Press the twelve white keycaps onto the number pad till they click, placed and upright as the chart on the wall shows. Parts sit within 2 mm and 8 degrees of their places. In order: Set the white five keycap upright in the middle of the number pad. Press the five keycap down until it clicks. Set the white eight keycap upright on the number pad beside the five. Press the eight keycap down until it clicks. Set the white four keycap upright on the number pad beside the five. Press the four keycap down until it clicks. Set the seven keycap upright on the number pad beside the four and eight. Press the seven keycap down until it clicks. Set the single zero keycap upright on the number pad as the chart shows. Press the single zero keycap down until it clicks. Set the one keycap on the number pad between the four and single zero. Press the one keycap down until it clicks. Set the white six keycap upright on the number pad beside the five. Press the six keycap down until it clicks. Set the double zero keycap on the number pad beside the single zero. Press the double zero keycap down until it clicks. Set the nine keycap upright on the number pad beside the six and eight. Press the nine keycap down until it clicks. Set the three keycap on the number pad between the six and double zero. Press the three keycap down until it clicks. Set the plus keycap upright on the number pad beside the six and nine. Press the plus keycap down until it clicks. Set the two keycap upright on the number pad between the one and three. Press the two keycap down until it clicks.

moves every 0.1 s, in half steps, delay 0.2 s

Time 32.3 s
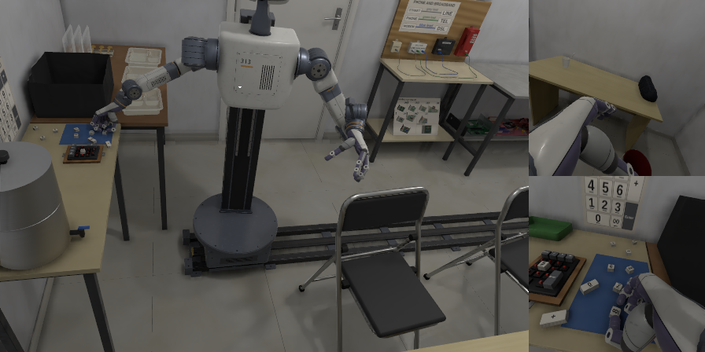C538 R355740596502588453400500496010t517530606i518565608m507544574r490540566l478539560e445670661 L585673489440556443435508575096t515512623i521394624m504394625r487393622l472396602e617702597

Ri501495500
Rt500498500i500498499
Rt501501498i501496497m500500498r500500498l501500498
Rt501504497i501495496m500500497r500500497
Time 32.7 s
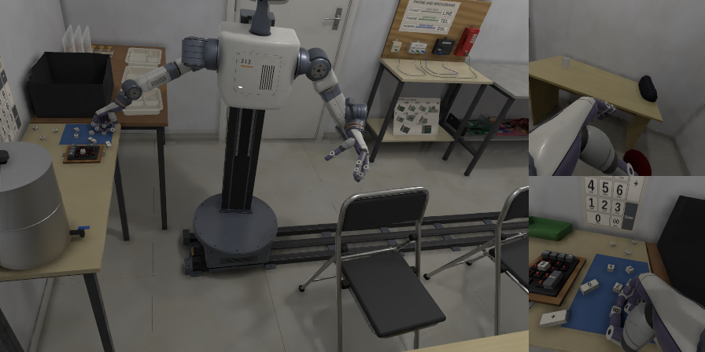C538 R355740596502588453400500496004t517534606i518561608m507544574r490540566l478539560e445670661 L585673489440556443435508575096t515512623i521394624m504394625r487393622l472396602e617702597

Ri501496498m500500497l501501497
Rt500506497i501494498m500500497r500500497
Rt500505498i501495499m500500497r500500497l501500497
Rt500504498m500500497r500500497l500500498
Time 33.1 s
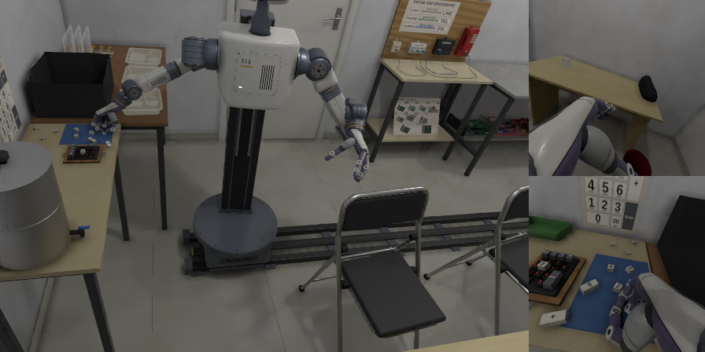C538 R355740596502588453400500496004t518533606i518560607m507544572r490540564l479539557e445670661 L585673489440556443435508575096t515512623i521394624m504394625r487393622l472396602e617702597

Rm500500497r500500497l500500498
Ri500496498m500500497r500500497l500500498
Rm500500497l500501498
hold
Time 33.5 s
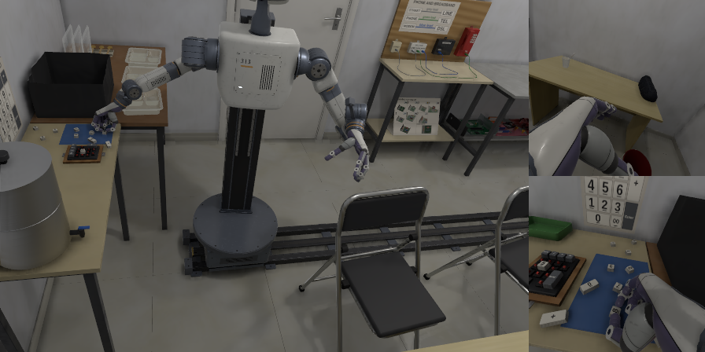C538 R355740596502588453400500496004t518533606i519559608m507544569r490540561l479540555e445670661 L585673489440556443435508575096t515512623i521394624m504394625r487393622l472396602e617702597

R500500500t499502499i500497499m500501498r500501499
R500494500m500501500r500502500
R499486497501502498500m500500501l500500501
R498476492500508500500i501497498e509508497
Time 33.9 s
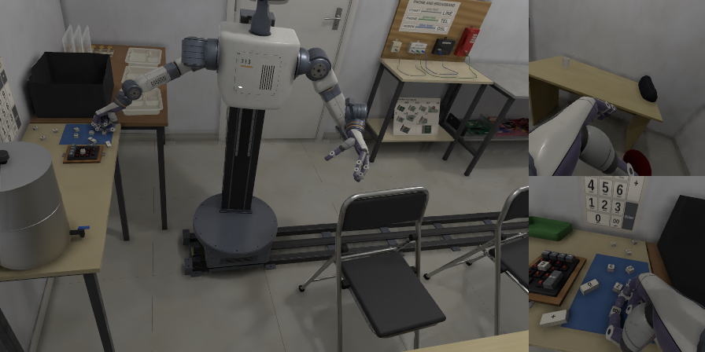C538 R355740596502588453400500496004t518533606i518560608m507544565r490540559l479541553e445670661 L585673489440556443435508575096t515512623i521394624m504394625r487393622l472396602e617702597

R497468479500516500500e515522491
R494464458500534500500e519554472
R488460437501552498500m500500501e510584452
R484466422500570500500e489606429
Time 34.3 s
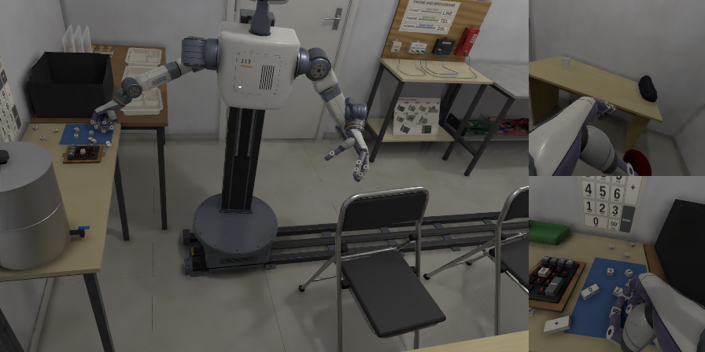C538 R355736595500588453400500501004t517533606i518560608m507544566r490542559l478541553e447672660 L584673489440556443435508575096t515512623i521394624m504394625r487393622l472396602e617702597

R482474414502578501500t500503498i500496498m499500500e470624397
R479482408501582503500t500504498m500500498r499500499l500500499e454634362
R480488403502582501500t501505497i501495498r499501498l500501498e442626333
R481496404502582501500m500501497e433602317
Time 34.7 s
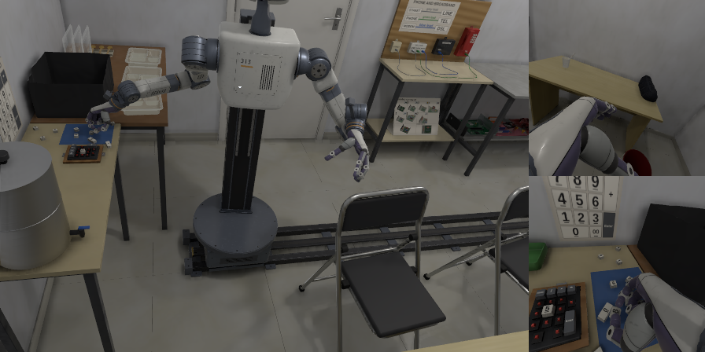C538 R352730581481589457409501541004t517533606i518559608m506544567r490542559l478541554e446690647 L585673489440556443435508575096t515512623i521394624m504394625r487393622l472396602e617702597

R481502404500580500500t501506497i501494497r500501498e432574312
R484510411500574500500e445552318
R486514424503564499500t500506497i501493497l500500499e462530336
R490520446503544499500i501494497e477514382
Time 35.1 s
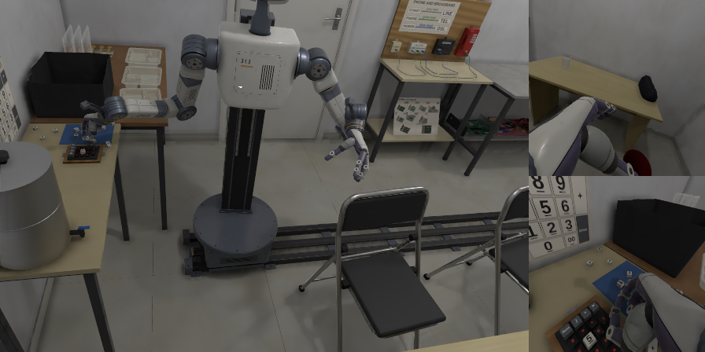C538 R348729566463588471439500579004t518533606i519560608m506545564r490543557l478541552e434711614 L584673489440556443435508575096t515512623i521394624m504394625r487393622l472396602e617702597

R494520465501526498500t500505498i501494498e487504432
R498516484500512500500t500504498i501495498l501500500
Rt500503498i501496498m500499501r500500501l501500501
Rm500499502r500499502l501499502
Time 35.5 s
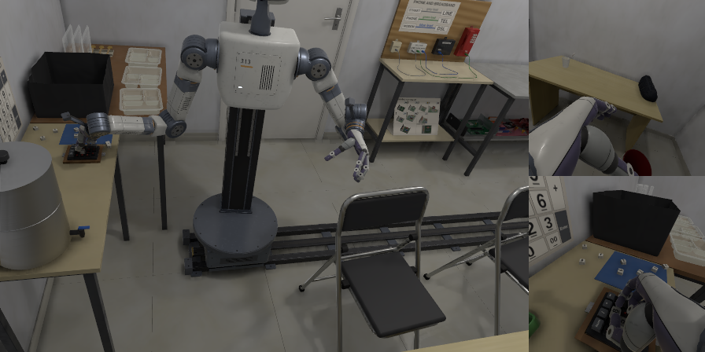C538 R345732553455589488474500597004t518533606i518560608m506545563r490543556l478542551e429715590 L584673489440556443435507575096t515512623i521394624m504394625r487393622l472396602e617702597

Rm500499503
Rt500503499r500499502l500499502
R499502502500502500500
R499506502502508501500e505502482
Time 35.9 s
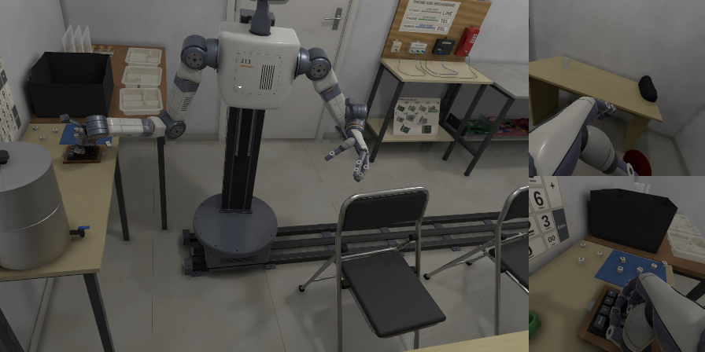C538 R345733552454588489476500597004t518533606i518559609m506544565r490542558l478541552e429715589 L585673489440556443435508575096t515512623i521394624m504394625r487393622l472396602e617702597

R499512502502510501500e510504473
R500516500e516506475
R500512500e513504484
hold
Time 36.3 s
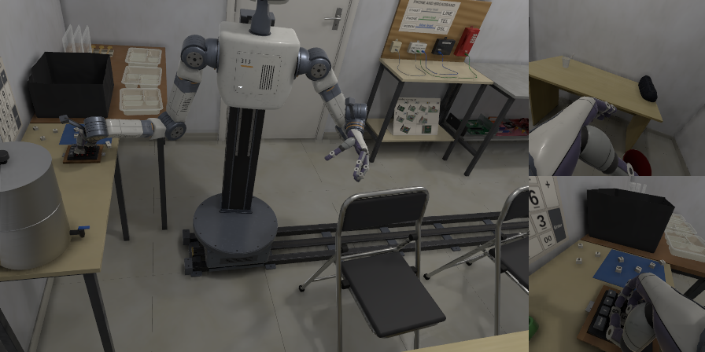C538 R345734552454588491480499598004t518533607i518559608m506544566r490542559l478540554e430716586 L585673489440556443435508575096t515512623i521394624m504394625r487393622l472396602e617702597

R500502500
R500502500
hold
hold
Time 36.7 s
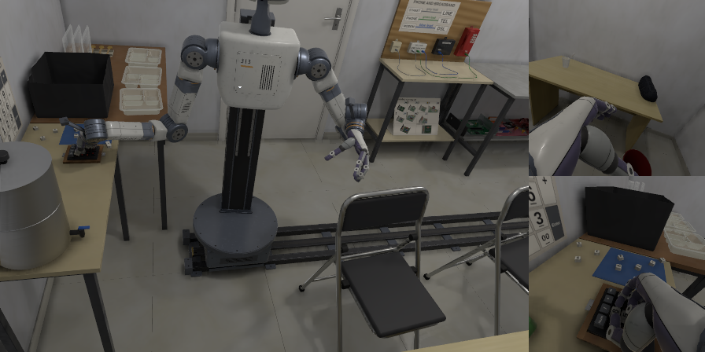C538 R345735552454588492481499598004t518533607i518559608m506544566r490542559l478540554e432716584 L585673489440556443435508575096t515512623i521394624m504394625r487393622l472396602e617702597

hold
Rt500502499i500498499
Rt499500500i500499500
Rt500498500i500502500
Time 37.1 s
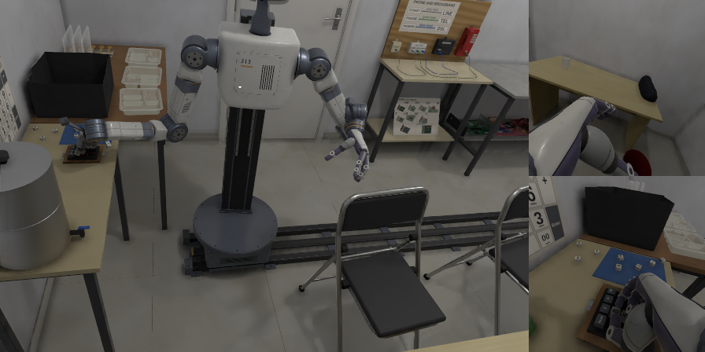C538 R345736552454588492481499598004t518533607i519559608m506544566r490542559l478540554e432716584 L585673489440556443435508575096t515512623i521394624m504394625r487393622l472396602e617702597

hold
hold
Rt500501500i499502500m500500504r500499503l500500502
R500496500t500501500m500500506r500499505
R500490500m500500506
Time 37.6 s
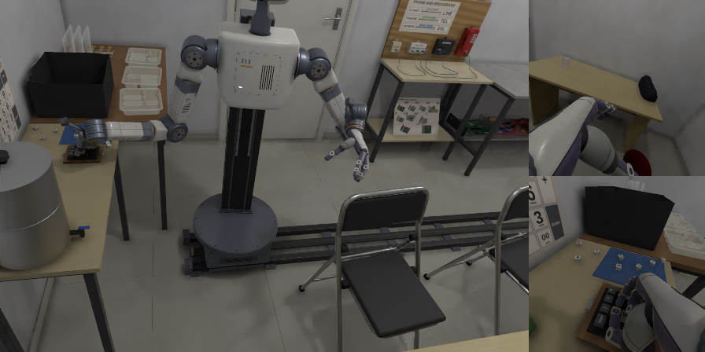C538 R345736552454588492481499598007t518531607i518561608m506544566r490542559l478540554e432716584 L584673489440556443435508575096t515512623i521394624m504394625r487393622l472396602e617702597

R500488500m500499503r500499503l500500502
Rm500500502r500500502
Rm500500502r500500502
Rl501500502
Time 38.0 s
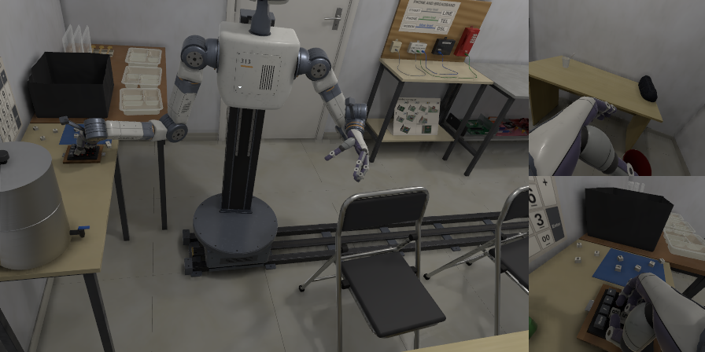C538 R345734552454588492481499598006t518532607i518563608m506544572r490540564l478540556e432716584 L585673489440556443435508575096t515512623i521394624m504394625r487393622l472396602e617702597

hold
Rt500505500i501494500l501499502
R497498501
hold
R496500499
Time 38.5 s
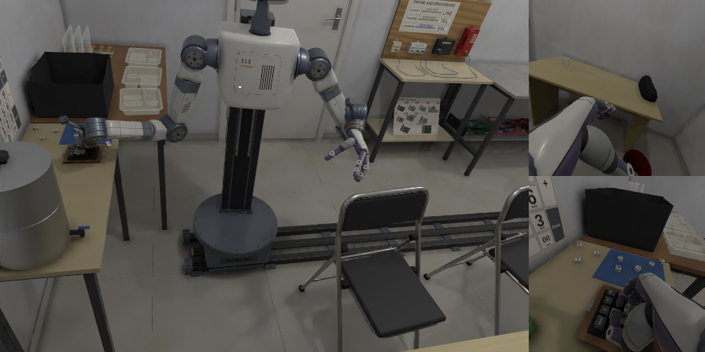C538 R345734552454588492481499598003t518534607i518560609m506543574r490540566l479540559e431716584 L585673489440556443435508575096t515512623i521394624m504394625r487393622l472396602e617702597

R497504501
R497510501t500501500i500499500
R500516500t500498499i500497499
R500520500t500501498i500495498m500500498r500500498l500500499
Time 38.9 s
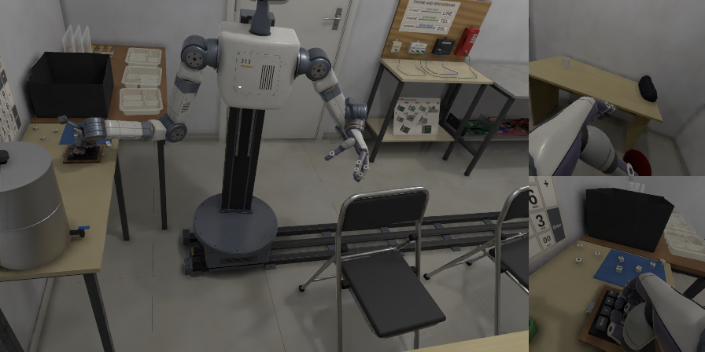C538 R344734552454588492481499598000t518537607i519557608m506543574r490540566l479539559e431716584 L585673489440556443435508575096t515512623i521394624m504394625r487393622l472396602e617702597

R501522498501500498500t500503498i501494497m500500497r500500497l500500497
R501520498m500500497l501500497
R501518498m500500497r500500497
Rm500500497r500500497l501501498
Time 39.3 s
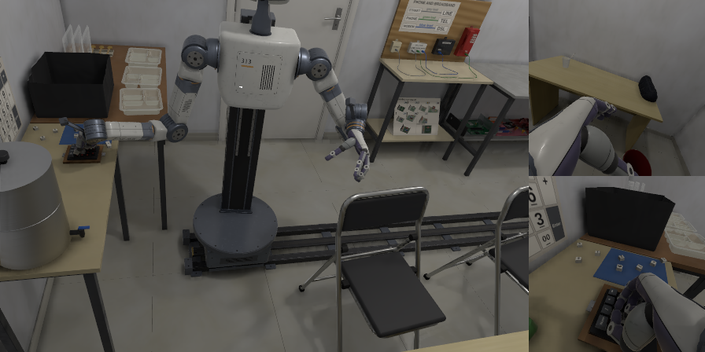C538 R344736552453588492481499598000t519538604i519553606m506543572r490540564l479539557e432716584 L585673490440556443435507575096t515512623i521394624m504394625r487393622l472396602e617702597

Rm500500497l500500498
Rm500500497r500500497l500500498
R500510500t499501501i500500501r500500499
R500496500t499497502i499505501m500500502r500500502l500500502
R497486501t498492502i498510502m500500505r500499503l501499503
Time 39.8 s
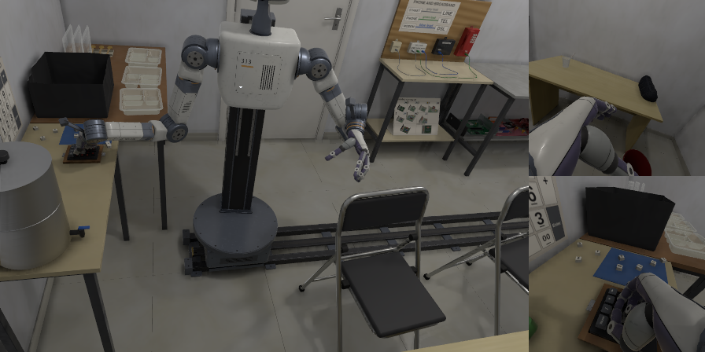C538 R344736552453588492481499598000t519539604i520552605m506543567r490540560l479540554e432716584 L585673490440556443435507575096t515512623i521394624m504394625r487393622l472396602e617702597

R496480502500498500500t498491503i498511502r500501504l500500505
R488478507500496500500t499493502m500501504r500501504
R474480514500492500500t500497501m500500502r500500502l500500502
R453482524499484502500m500500502r500500502l500500501e470490531
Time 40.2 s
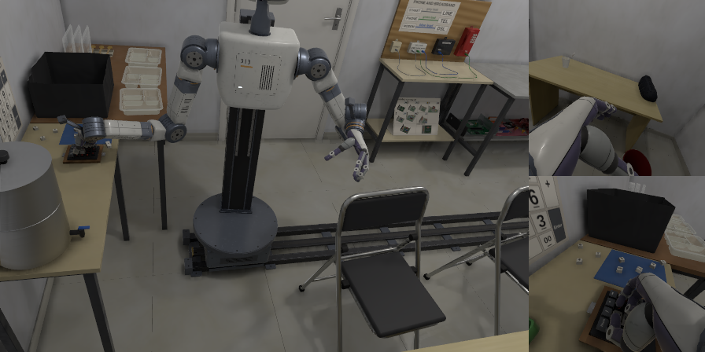C538 R343733553454588492480499598006t518532606i518562607m507543572r490540564l479539558e431716583 L584673489440556443435508575096t515512623i521394624m504394625r487393622l472396602e617702597

R431484536499476502500e463486545
R413486546499470502500e458480554
R402492551499466502500e456476557
R397500552499464502500e456474557
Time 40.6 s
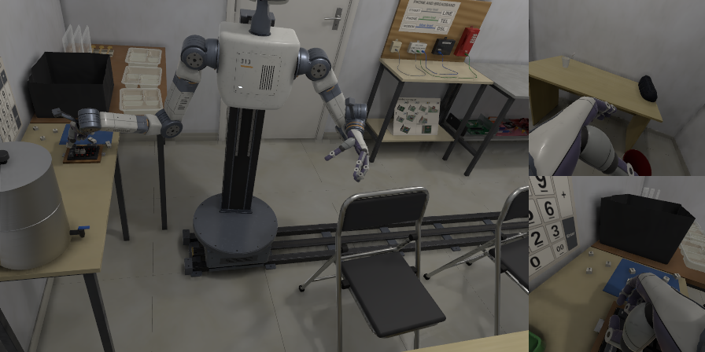C538 R333730558455588486468499595009t518530607i518564608m507543574r490540566l479539560e426714589 L584673489440556443435508576096t515512623i521394624m504394625r487393622l472396602e617702597

R396510554499464502500e457470555
R403516549498468503500e459470547
R418524544498472503500e466472540
R440530533499480502500e475480527
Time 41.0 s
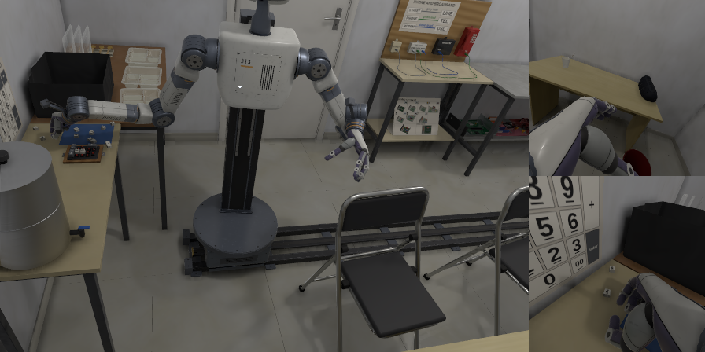C538 R316730566459588477449499586009t518530607i518564608m507543574r490540566l479539560e417709599 L585673489440556443435507576096t515512623i521394624m504394625r487393622l472396602e617702597

R462532521499488502500
R483524508499494502500
hold
R500504500
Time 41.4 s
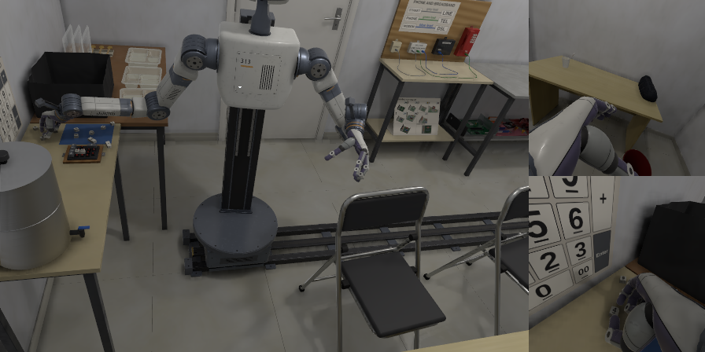C538 R302736573462587470437499578009t518530607i518564608m507543574r490540566l479539560e411705605 L584673489440556443435508575096t515512623i521394624m504394625r487393622l472396602e617702597

hold
hold
R492512504
R487524508498498499500
R490524508
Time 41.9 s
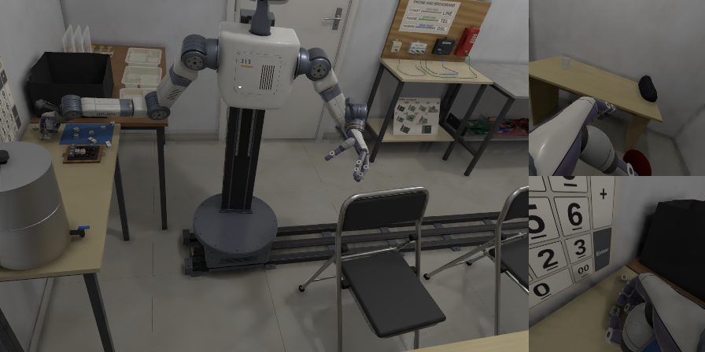C538 R302737573462587469436499577009t518530607i518564608m507543574r490540566l479539560e411705605 L585673489440556443435508575096t515512623i521394624m504394625r487393622l472396602e617702597

R495516504
R499508502
hold
hold
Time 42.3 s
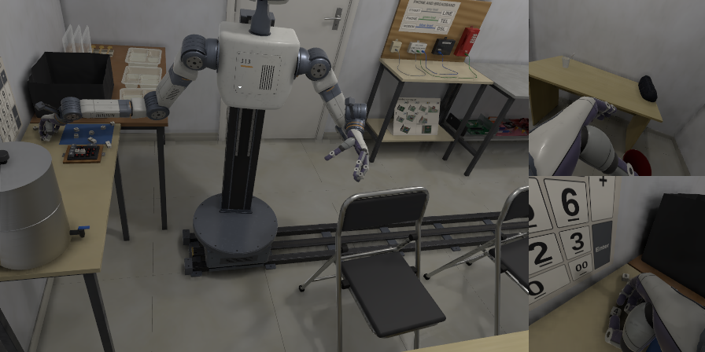C538 R300741574462587468436500577009t518530607i518564608m507543574r490540566l479539560e411705605 L584673489440556443435508575096t515512623i521394624m504394625r487393622l472396602e617702597

Rt500505500i501495500
hold
Ri501495500
Rt500499500i500499500
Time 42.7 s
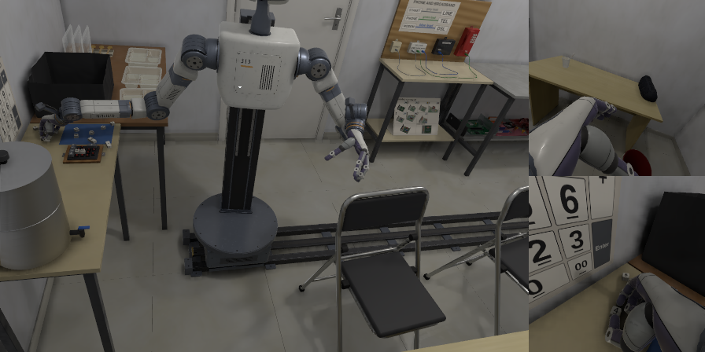C538 R300741574462587468436500577006t518532607i518562608m507543574r490540566l479539560e411705605 L585673489440556443435508575096t515512623i521394624m504394625r487393622l472396602e617702597

Rt500500498i500497498r500500499l500500499
Rt500503497i500495497m500500497r500500497l500500497
Rt501505497i501495497l501500497
Rm500500497r500500497
Rt500506497i501494497m500500497r500500497l501501498
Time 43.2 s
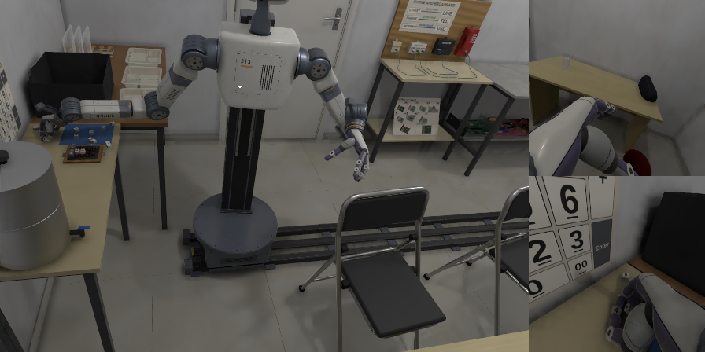C538 R300741574462587468436500577004t518532606i518560608m507544573r490540565l478539559e411705605 L585673489440556443435508575096t515512623i521394624m504394625r487393622l472396602e617702597

Rm500500497l501501498
Rm500500497r500500497l500500498
Rm500500497r500500497l500500498
R501496498
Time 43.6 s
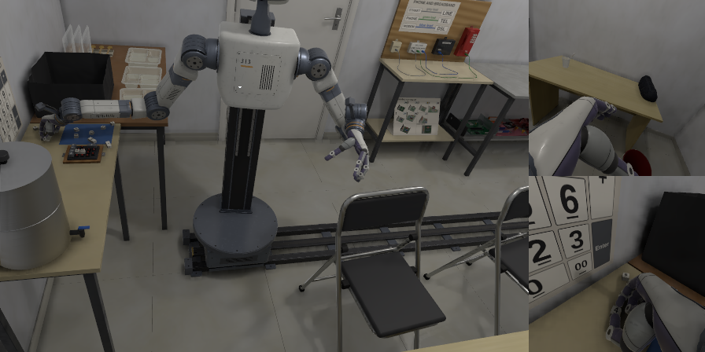C538 R300741574462587468436500577004t518533606i518560608m507544569r490540561l479540555e411705605 L585673489440556443435508575096t515512623i521394624m504394625r487393622l472396602e617702597

R501488498m500500497r499501497l500501498
R507478497500496500500
R514470493500490500500
R534464484501478498500m500501498r500501499l500501499
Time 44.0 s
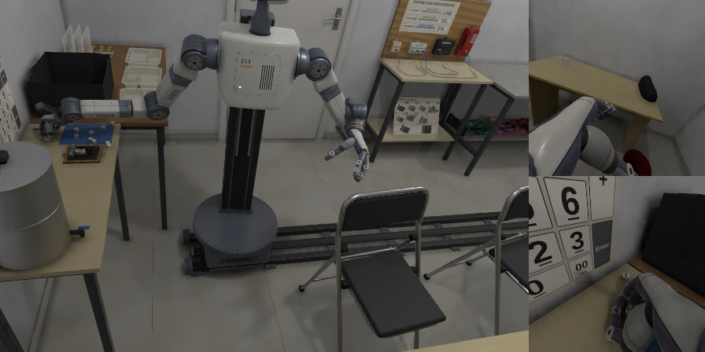C538 R301740574462587468436500577004t518533606i518560608m507544566r490541559l479540553e411705605 L585673489440556443435508575096t515512623i521394624m504394625r487393622l472396602e617702597

R556458472500464500500
R575460463500450500500e538492573
R589468455500440500500r500501499l500500499e542484582
R594478452500434500500e539478583
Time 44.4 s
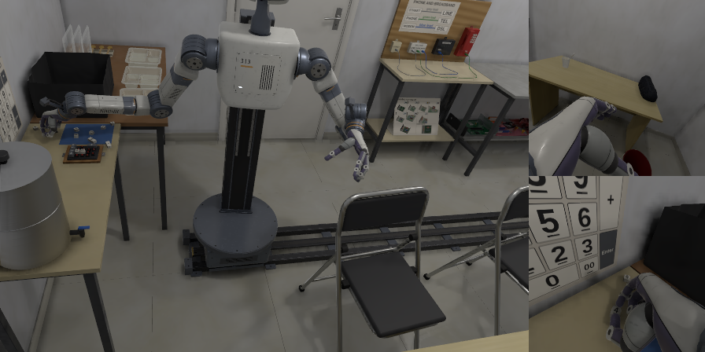C538 R305735572466587465429500570004t518533606i518560608m507544564r490541557l478541552e414705610 L584673489440556443435508575096t515512623i521394624m504394625r487393622l472396602e617702597

R599488448500432500500e537472579
R599496448498434499500e526464574
R600500446498432499500
R593508449498436499500
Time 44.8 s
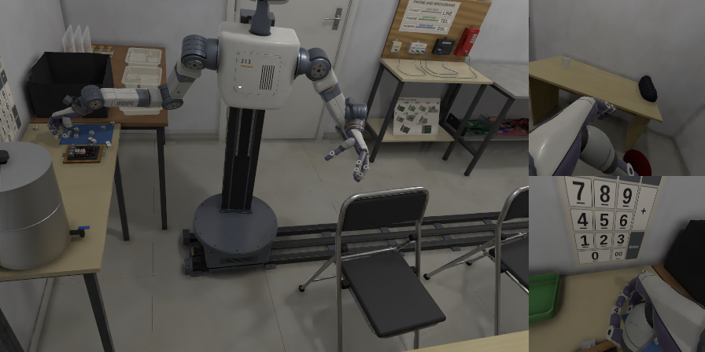C538 R325729561484587454405499531005t518533606i518560608m507545563r490542556l478542551e422701626 L585673489440556443435508575096t515512623i521394624m504394625r487393622l472396602e617702597

R582514456498444499500
R562520467498458499500
R541522477498470499500
R522520488500484500500
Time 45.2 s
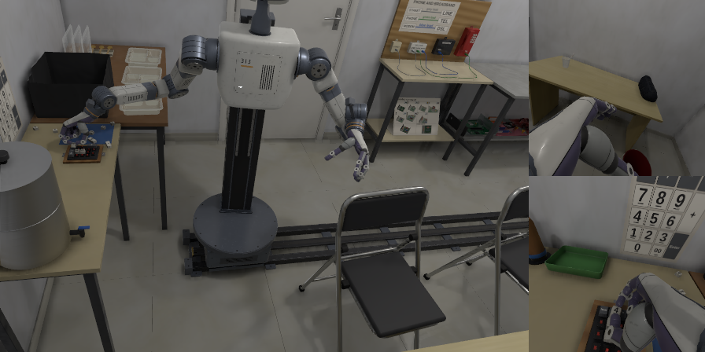C538 R342729552502587451400499495005t518533606i518560608m507545563r490542556l478541551e424694637 L585673489440556443435508575096t515512623i521394624m504394625r487393622l472396602e617702597

hold
R503504499498498499500
hold
hold
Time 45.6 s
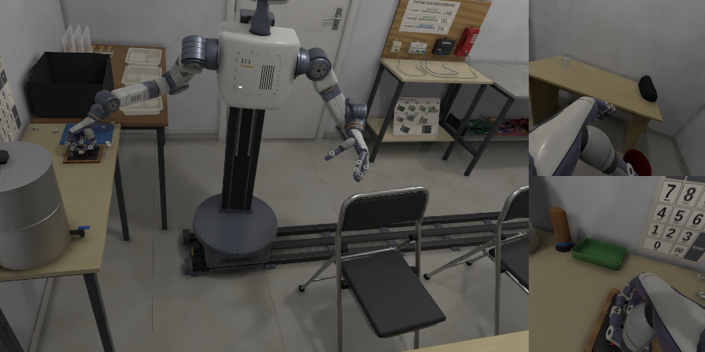C538 R350733548511587453403499477005t518533606i518560608m507545563r490542556l478541551e424691639 L584673489440556443435508575096t515512623i521394624m504394625r487393622l472396602e617702597

R499506497500502500500
R499510497
R501514498
R500514500
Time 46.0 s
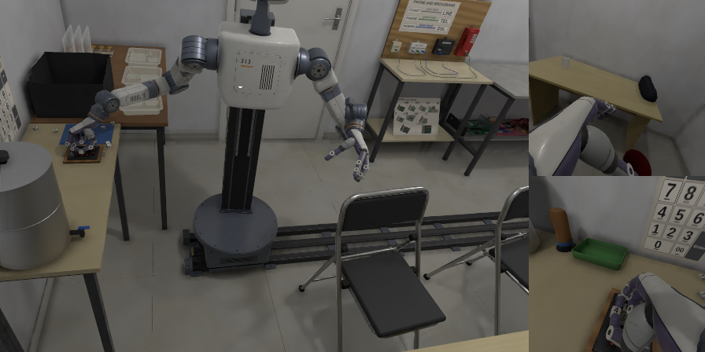C538 R350733548511587452403500477005t518533606i518560608m507545563r490542556l478541551e424691639 L585673489440556443435508575096t515512623i521394624m504394625r487393622l472396602e617702597

R500510500
hold
hold
Rt500503499i500497499
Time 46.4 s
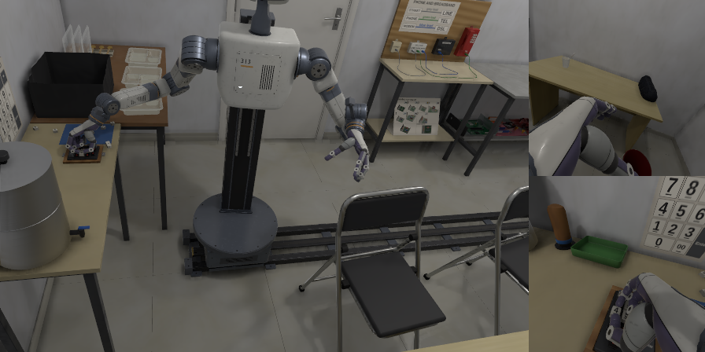C538 R350736548511587452403500478005t518533606i518560608m507545563r490542556l478541551e425693639 L585673489440556443435508575096t515512623i521394624m504394625r487393622l472396602e617702597

Rt499500500i500499500
R500500500t500499500i500501500
R500492500
R500490500
hold
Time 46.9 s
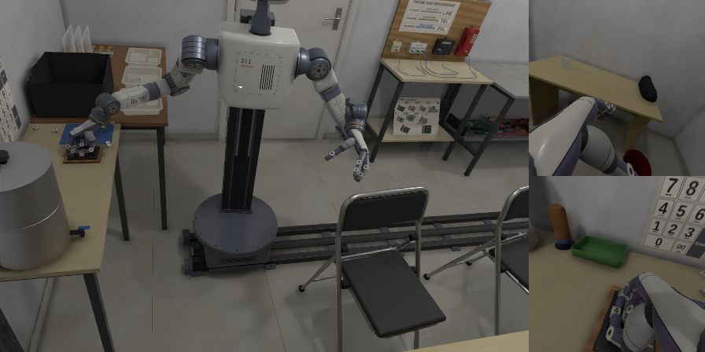C538 R350736548511587452403499477005t517532607i518560608m507545563r490542556l478541551e425693639 L585673489440556443435508575096t515512623i521394624m504394625r487393622l472396602e617702597

R500496500i500501500m500499503r500499502l500499501
Rm500500506r500497503l501497503
Rm500500506r500498506l501498505
R498500499t500505500i500495500m500500509r500499508l501499508
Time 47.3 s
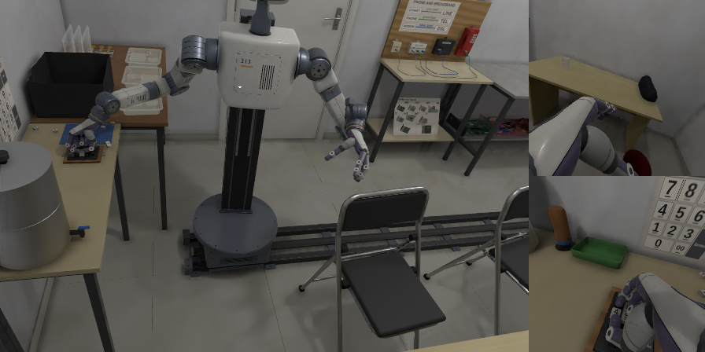C538 R350734548511587452403500478006t517532606i518561608m507544563r490542556l478541551e425692639 L585673489440556443435508575096t515512623i521394624m504394625r487393622l472396602e617702597

Rr500500507
R498502496
R498508496t500502500i500498500
R499516497
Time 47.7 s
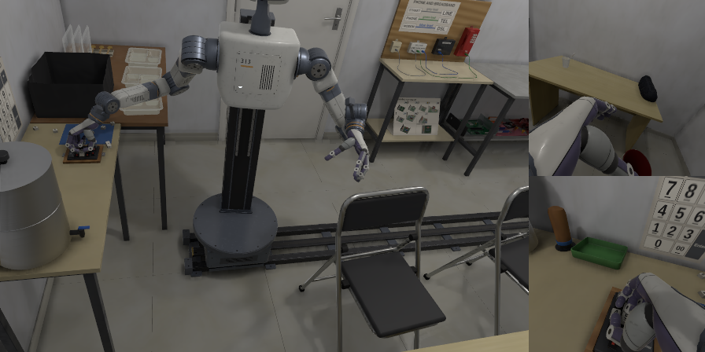C538 R350734548511587452403500478001t517535606i518558608m507544573r490540565l479539559e424692639 L585673489440556443435508575096t515512623i521394624m504394625r487393622l472396602e617702597

R500518500t500501500
R501522503503502499500t500499500i501497499m499500499r500500499l500500499
R501522503t500501499i501496499m500500497r500500497l500500498
Rt500503498i501494497l501500497
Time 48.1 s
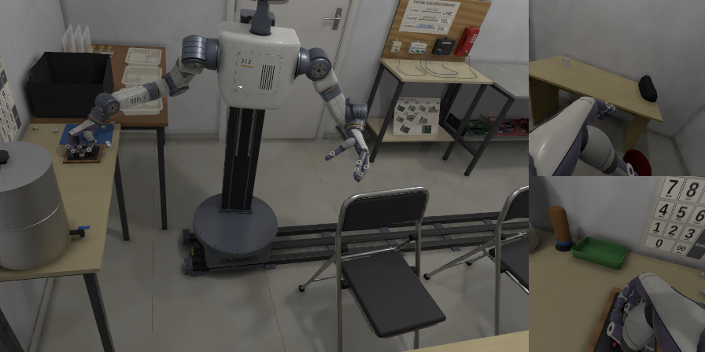C538 R350735547510587451403499477000t518538606i519556607m507544575r490540566l479539560e424693638 L585673490440556443435508575096t515512623i521394624m504394625r487393622l472396602e617702597

Ri500495498m500500497r500500497
R502518501501500498500m500500497r500500497l501501497
Ri500498500m500500497r500500497
hold
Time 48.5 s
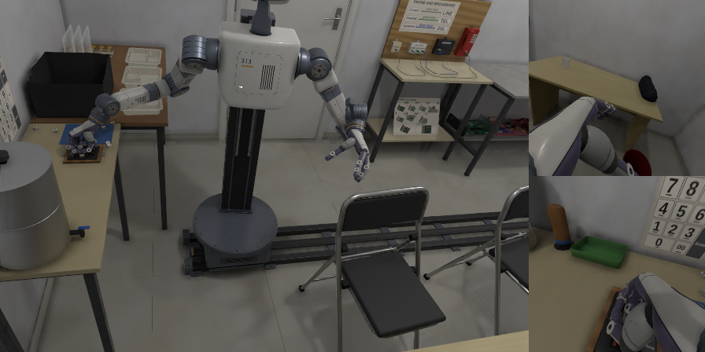C538 R350736547510587452402499478000t520539603i520552605m507544571r490540563l479539557e425693638 L585673490440556443435507575096t515512623i521394624m504394625r487393622l472396602e617702597

R502508501t499501501i500500501
R502496501t498497503i499505502m500500502r500500502l501500501
R501486503501502498500t498493504i498510503m500499504r500501504l500498503
R498482506500506500500t498492502i498512503m500500505r500500504
R498480513500516500500t499493501m500500503r500501503l500500502
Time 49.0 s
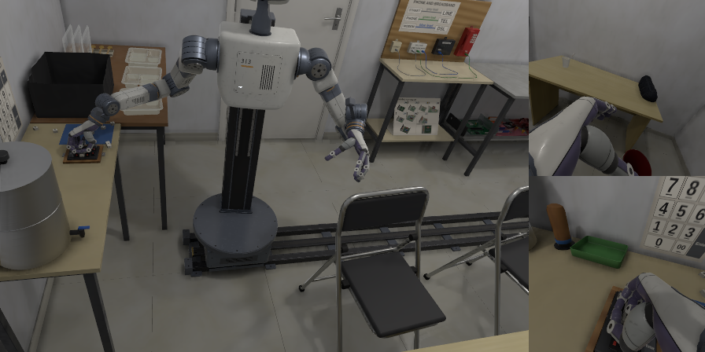C538 R350736547510587452402500478000t519539604i519553605m507544569r490540561l479540555e425693638 L585673489440556443435507575096t515512623i521394624m504394625r487393622l472396602e617702597

R499480523500530500500m499500502r500500502l500500501
R498482539500548500500l500500501
R497484553500564500500m500500501l500500501
R494488563500576500500e572560442
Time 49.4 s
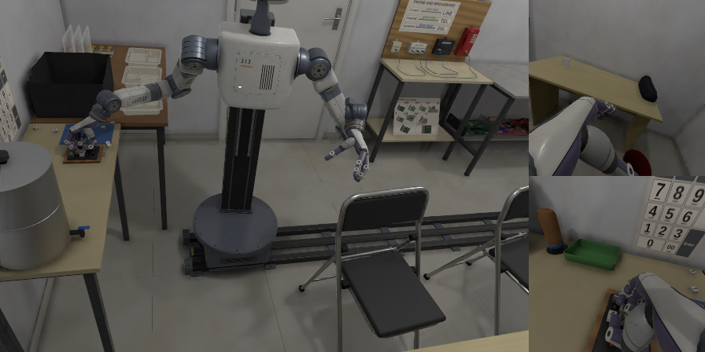C538 R349732550505587451401500488008t517531606i518564608m506543574r491541565l479539558e428695637 L585673489440556443435508575096t515512623i521394624m504394625r487393622l472396602e617702597

R493492565503582499500e560558430
R493496562503582499500e544552421
R493498562501582498500e533546414
R493502562501582498500e518540414
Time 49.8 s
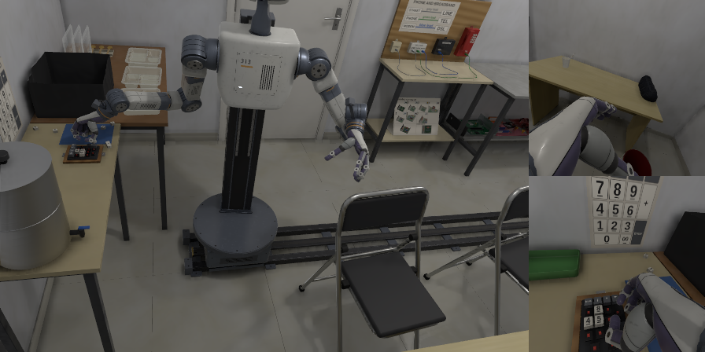C538 R348729562483587454406500535009t517530606i517565608m506543574r491540566l479539559e442706627 L585673489440556443435508575096t515512623i521394624m504394625r487393622l472396602e617702597

R493504562503582499500e502534413
R492508559503582499500e489526414
R489510560503584499500e477520415
R488516559501582498500e468512421
